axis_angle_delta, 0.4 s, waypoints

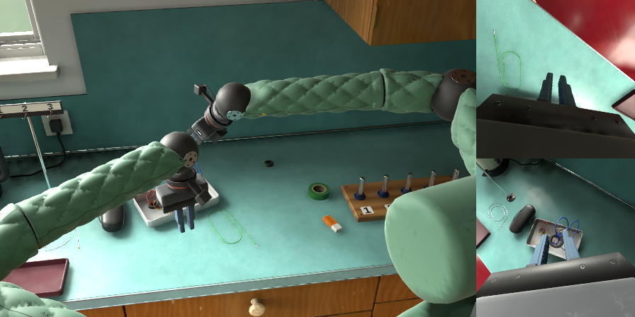R 883 201 211, 49 45 -75, 68 -73 0, 28. L 668 264 117, 0 0 -100, -19 98 0, 13. Camera -200 372 889, 80 -22 -56, -28 -96 -2

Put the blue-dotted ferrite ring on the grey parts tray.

right position: 0.6 1.1 -12.1; rotation: 0.37 -0.93 -0.05 0.5; gripper: 0.0
left position: 0.0 0.0 0.0
